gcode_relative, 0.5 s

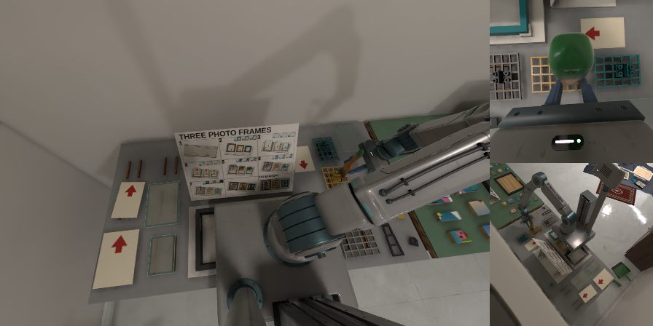R 304 -310 82, 4 45 -89, 100 3 6, 35. Base. Head -6 62. Camera -13 143 796, 47 -5 -88, -10 -99 0

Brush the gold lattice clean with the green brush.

G91 G1 X-15.6 Y0.1 Z10.9 A0.0 B0.0 C0.0 S24.7
